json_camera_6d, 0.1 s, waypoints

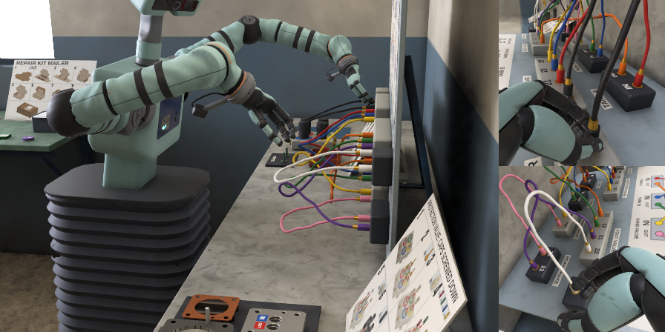R 65 -54 1303, 54 84 -8, 51 -24 83, 27, tips 13 19 105, 18 59 105, 3 59 105. L 363 -201 2055, 65 75 8, 20 -27 94, 8, tips 14 -29 105, 19 -50 106, 4 -49 105. Base. Camera 659, -2 -96 -28
{"right": {"position": [0.065, -0.054, 1.303], "rotation": [-0.673, 0.489, 0.556, 0.506, -0.245, 0.827], "gripper": 0.027, "thumb": [0.013, 0.019, 0.105], "index": [0.018, 0.059, 0.105], "middle": [0.003, 0.059, 0.105]}, "left": {"position": [0.363, -0.201, 2.055], "rotation": [-0.730, 0.600, 0.326, 0.199, -0.269, 0.942], "gripper": 0.008, "thumb": [0.014, -0.029, 0.105], "index": [0.019, -0.050, 0.106], "middle": [0.004, -0.049, 0.105]}, "base": [0.000, 0.000, 0.000]}

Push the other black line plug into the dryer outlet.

{"right": {"position": [0.067, -0.053, 1.303], "rotation": [-0.674, 0.488, 0.555, 0.506, -0.244, 0.827], "gripper": 0.027, "thumb": [0.012, 0.019, 0.105], "index": [0.018, 0.060, 0.105], "middle": [0.003, 0.060, 0.106]}, "left": {"position": [0.357, -0.200, 2.057], "rotation": [-0.729, 0.601, 0.327, 0.198, -0.271, 0.942], "gripper": 0.000, "thumb": [0.014, -0.030, 0.104], "index": [0.018, -0.048, 0.105], "middle": [0.004, -0.049, 0.105]}, "base": [0.000, 0.001, 0.000]}
